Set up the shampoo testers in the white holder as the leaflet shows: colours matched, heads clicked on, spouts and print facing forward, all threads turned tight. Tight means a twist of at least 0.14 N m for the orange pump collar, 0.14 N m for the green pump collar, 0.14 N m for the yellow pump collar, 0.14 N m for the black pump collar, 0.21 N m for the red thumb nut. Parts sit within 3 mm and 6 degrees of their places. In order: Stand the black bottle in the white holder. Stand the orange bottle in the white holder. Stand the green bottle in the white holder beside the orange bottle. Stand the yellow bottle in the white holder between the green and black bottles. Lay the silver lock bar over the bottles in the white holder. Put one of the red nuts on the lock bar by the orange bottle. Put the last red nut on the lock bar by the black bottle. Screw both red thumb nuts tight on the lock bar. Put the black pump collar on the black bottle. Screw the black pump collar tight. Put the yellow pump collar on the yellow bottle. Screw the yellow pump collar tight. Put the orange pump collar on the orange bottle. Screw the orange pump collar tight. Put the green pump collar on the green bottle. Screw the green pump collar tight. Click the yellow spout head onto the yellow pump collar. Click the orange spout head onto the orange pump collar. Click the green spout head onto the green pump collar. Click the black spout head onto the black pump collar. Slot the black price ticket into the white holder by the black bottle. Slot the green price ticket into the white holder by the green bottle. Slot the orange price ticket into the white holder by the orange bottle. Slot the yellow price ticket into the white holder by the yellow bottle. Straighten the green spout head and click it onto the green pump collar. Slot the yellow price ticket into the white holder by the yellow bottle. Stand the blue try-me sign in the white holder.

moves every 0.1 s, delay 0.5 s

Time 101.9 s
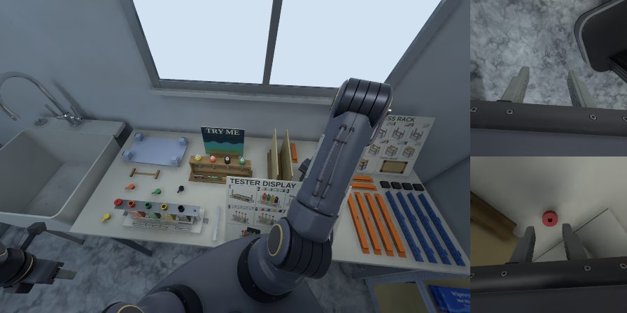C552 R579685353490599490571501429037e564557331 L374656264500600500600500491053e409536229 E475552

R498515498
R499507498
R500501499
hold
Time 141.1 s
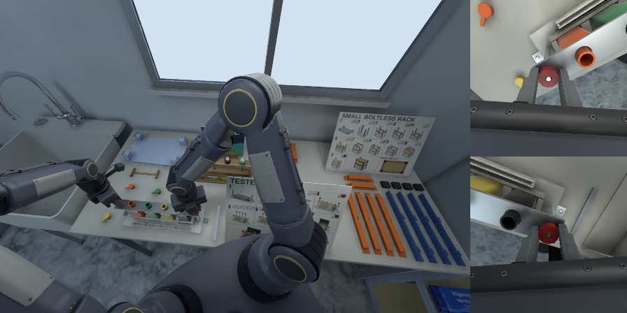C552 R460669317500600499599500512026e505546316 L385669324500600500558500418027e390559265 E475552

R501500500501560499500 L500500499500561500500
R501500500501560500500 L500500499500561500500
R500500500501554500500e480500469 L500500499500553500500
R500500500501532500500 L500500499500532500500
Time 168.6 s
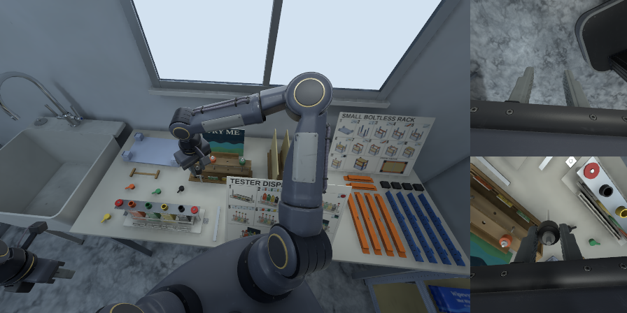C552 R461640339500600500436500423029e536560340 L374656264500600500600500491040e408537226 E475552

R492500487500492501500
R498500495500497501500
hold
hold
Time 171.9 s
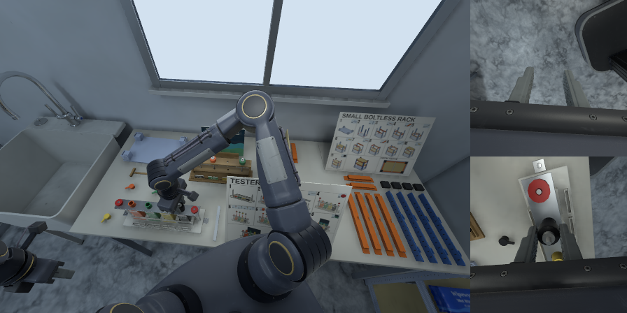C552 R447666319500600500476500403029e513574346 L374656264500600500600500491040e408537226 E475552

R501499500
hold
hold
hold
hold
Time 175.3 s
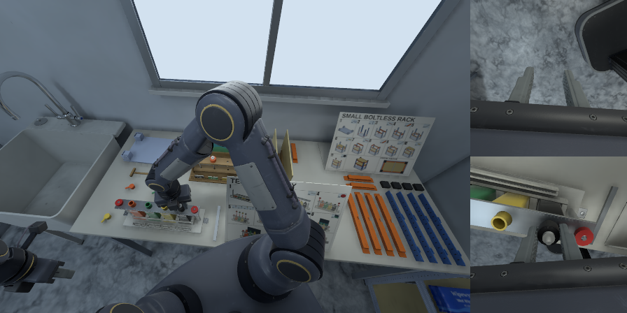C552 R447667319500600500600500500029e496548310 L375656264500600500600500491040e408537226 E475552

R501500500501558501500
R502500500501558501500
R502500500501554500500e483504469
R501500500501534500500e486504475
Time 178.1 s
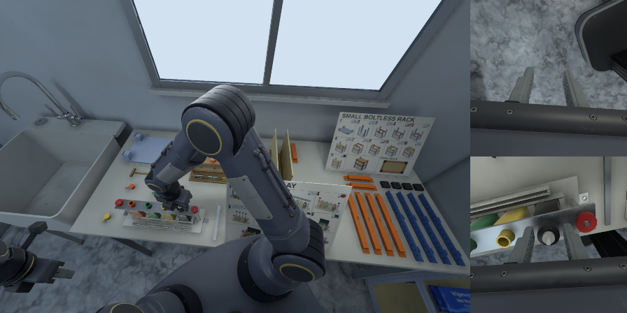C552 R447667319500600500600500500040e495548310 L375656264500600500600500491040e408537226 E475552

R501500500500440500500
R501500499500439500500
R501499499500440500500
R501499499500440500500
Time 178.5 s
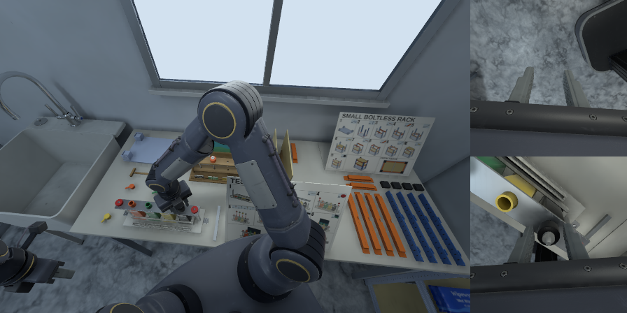C552 R447667319500600500554500584040e500551319 L375656264500600500600500491040e408537226 E475552

R502500500500438500500
R502500500500439500500
R501500499500438500500
R501499499500438500500
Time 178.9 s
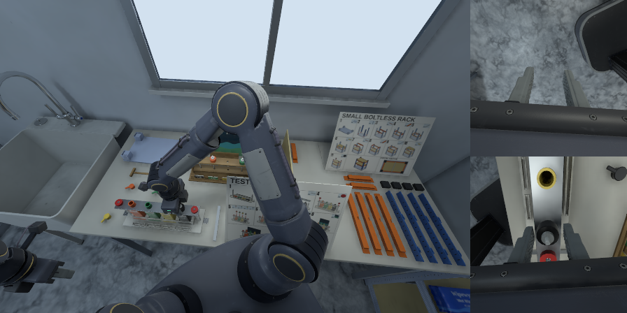C552 R447667319500600500470500595040e504555327 L374656264500600500600500491040e408537226 E475552

R501499499500440500500e507517517
R501500500500438500500
R501500500500439500500
R501500499500438500500
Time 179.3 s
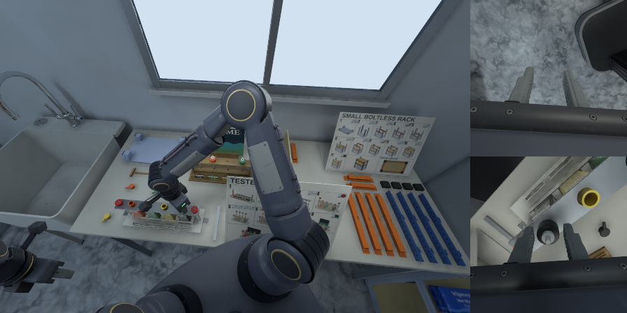C552 R447667319500600500407500536040e507560334 L374656264500600500600500491040e408537226 E475552

R501500499500439500500
R502500500500439500500
R502499500500439500500e506517512
R501499499500451501500
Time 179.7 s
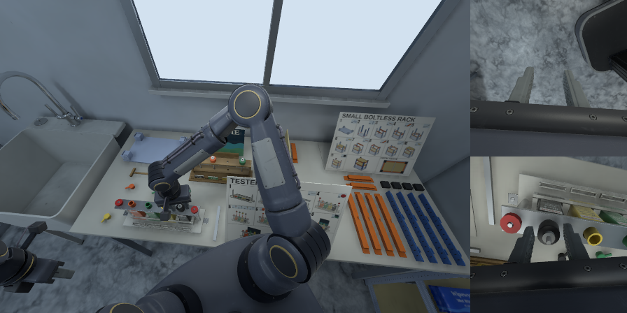C552 R447667319500600500408500460040e510567340 L374656264500600500600500491040e408537226 E475552

R501499499500476501500
R501500499500493500500
hold
hold
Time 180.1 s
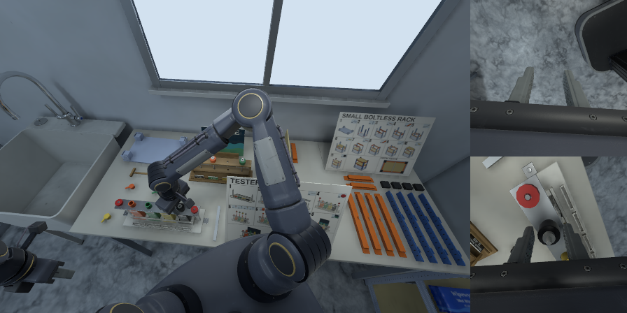C552 R447667319500600500473500404040e512573345 L374656264500600500600500491040e408537226 E475552

R501499500500500500482
hold
hold
hold
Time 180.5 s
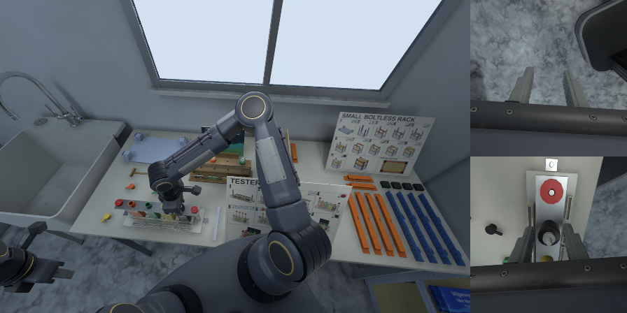C552 R447667319500600500506500400040e512575346 L374656264500600500600500491040e408537226 E475552

hold
hold
R501500500500513500500
R501500500500536500500
R501500499500553500490
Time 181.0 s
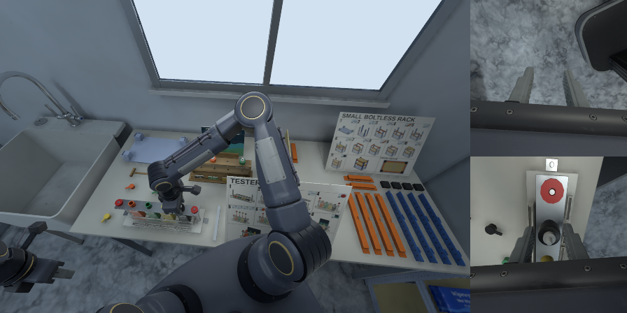C552 R447667319500600500506500400029e512575346 L374656264500600500600500491040e408537226 E475552

R501500499501558501500
R501500500501558501500e496487491
R502500500500558500500
R502500500500559500500
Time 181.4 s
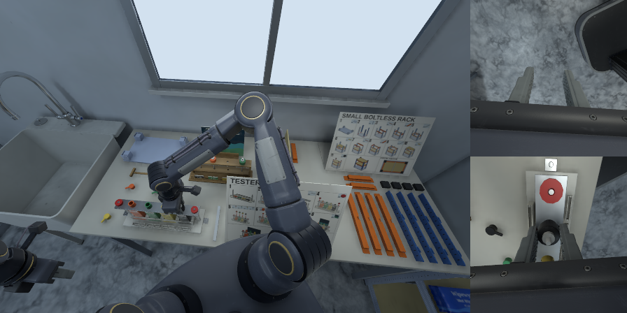C552 R447667319500600500492500400029e512574345 L374656264500600500600500491040e408537226 E475552

R501500500500559500500
R501500500500560500500
R501500500500559500500
R501500499501558500500
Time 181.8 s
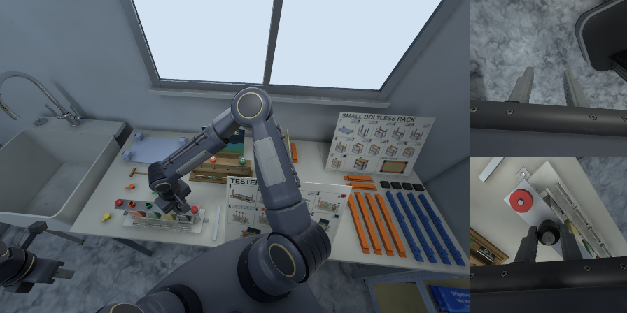C552 R447668319500600500421500439029e510568341 L374656264500600500600500491040e408537226 E475552

R501500499501559500500
R501500500501559501500e494489486
R502500500500558501500
R502500500500559501500
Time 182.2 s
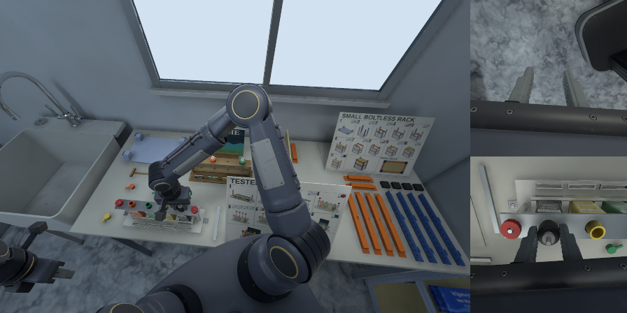C552 R447668319500600500402500520029e507562335 L374656264500600500600500491040e408537226 E475552

R501500500501559500500
R501500500501559500500
R501500500500559500500
R502500500500560500500
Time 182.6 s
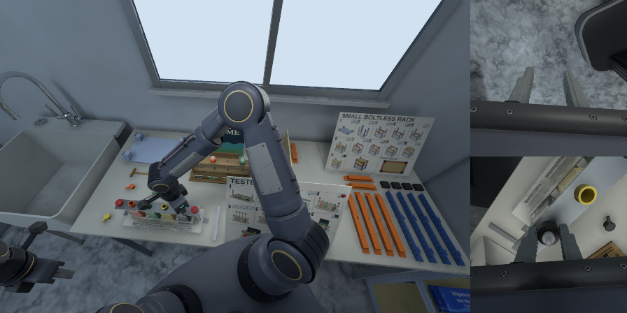C552 R447668319500600500450500587029e505557329 L374656264500600500600500491040e408537226 E475552

R502500500501559500500
R501500500501559500500
R501500500500559500500
R501500500500559500500
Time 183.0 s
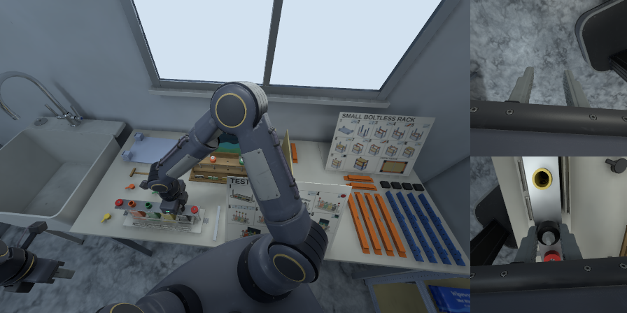C552 R447668319500600500542500591029e501552321 L374656264500600500600500491040e408537226 E475552

R502500500501558500500
R502500500501559500500
R501500500500558500500e490498481
R501500500500558500500
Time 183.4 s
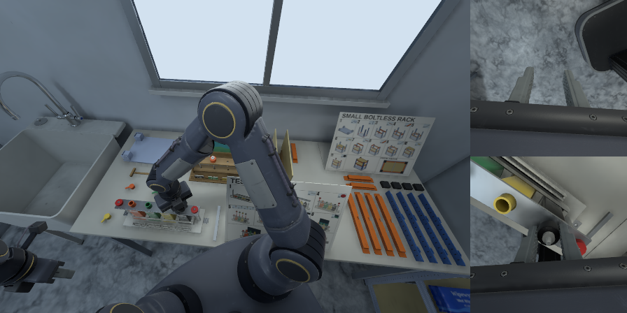C552 R447668319500600500596500527029e496549312 L374656264500600500600500491040e408537226 E475552

R501500500500558500500
R501500499501559500500
R501500499501559500500
R501500500501559500500
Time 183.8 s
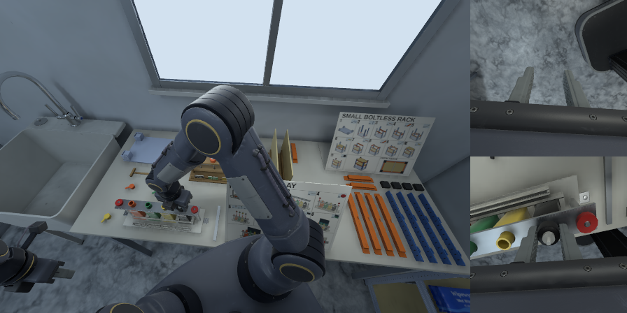C552 R447668319500600500589500454029e492547303 L375656264500600500600500491040e408537226 E475552

R502501500500558500500e484506469
R502500500501545501500e483508467
R501500500501522500500
R501500500501506500500
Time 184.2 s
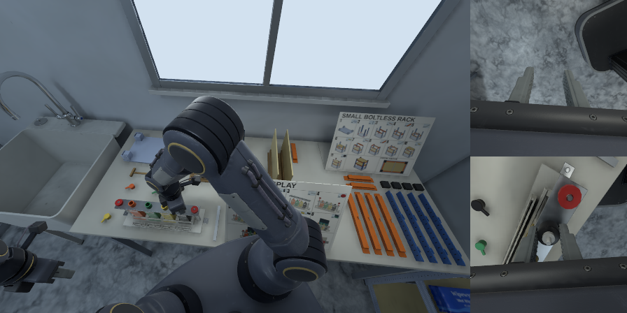C552 R447668319500600500525500403028e487547293 L375656264500600500600500491040e408537226 E475552

hold
hold
R501500500501500500511
hold
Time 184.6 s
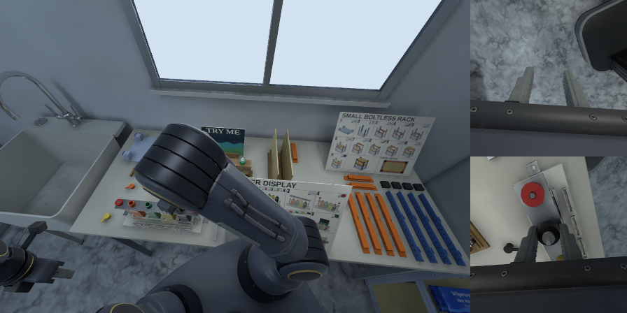C552 R447668319500600500454500411028e481549283 L375656264500600500600500491040e408537226 E475552

hold
hold
hold
R502499499
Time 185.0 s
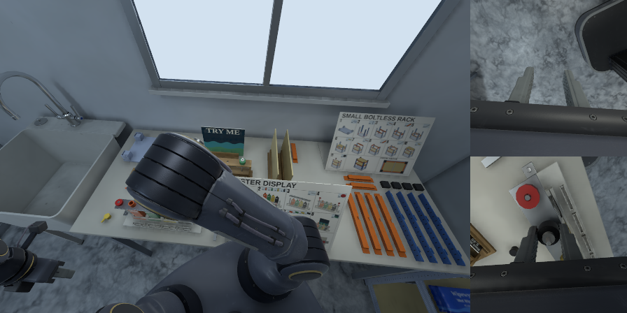C552 R447668319500600500453500412028e481549282 L375656264500600500600500491040e408537226 E475552

R502499499500487500500
R502499500500464500500
R501499500499448500500
R501499500499442500500
R501499499500442500500
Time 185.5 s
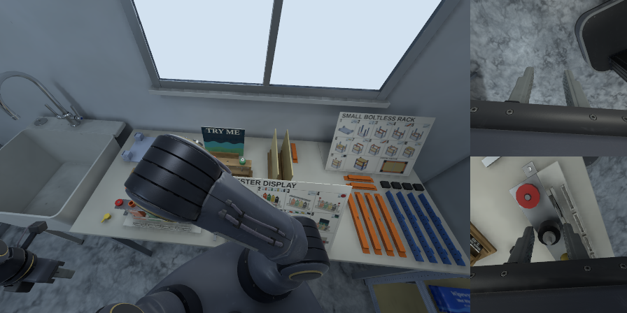C552 R447668319500600501453501412039e481549282 L375656264500600500600500491040e408537226 E475552

R501499499500441500500
R501499499500442500500
R501499500500442501500
R501500500500442500500
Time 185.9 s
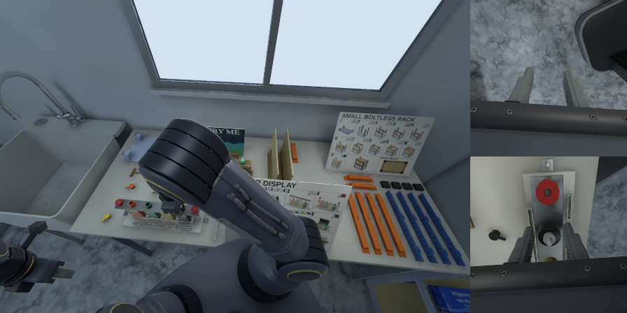C552 R447668319500600500516500401039e485547289 L375656264500600500600500491040e408537226 E475552

R501500500500442500500
R501499500500442500500
R502499499500441500500
R502499499500441500500
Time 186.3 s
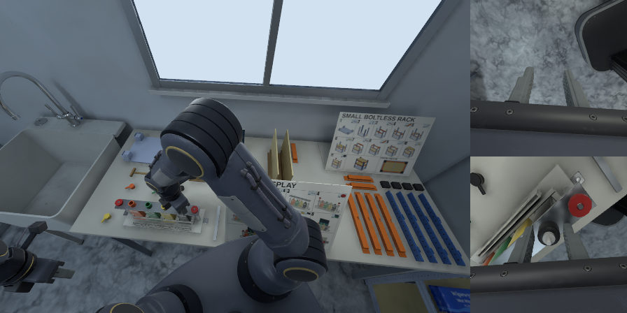C552 R447668319500600500590500457039e490546299 L375656264500600500600500491040e408537226 E475552

R501500499500442500500
R501500500500442500500
R501499500500442499500
R501499500500442499500e511510524
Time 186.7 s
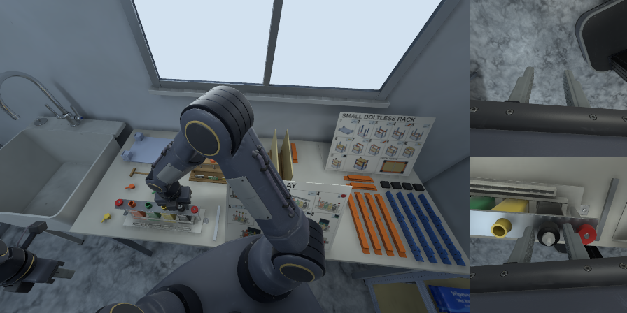C552 R447668319500600501596500529039e494547308 L375656264500600500600500491040e408537226 E475552

R501500499500442500500
R502500499500442500500
R502500499500441500500
R501500499500442500500
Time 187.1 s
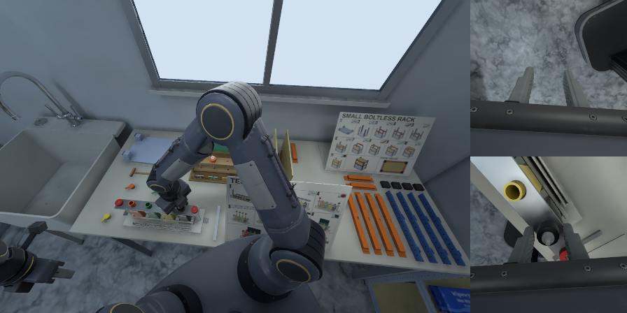C552 R447668319500600500531500595039e498550317 L374656264500600500600500491040e408537226 E475552

R501499500500440500500
R501499500500441500500
R501500500500442500500
R501500499500442500500
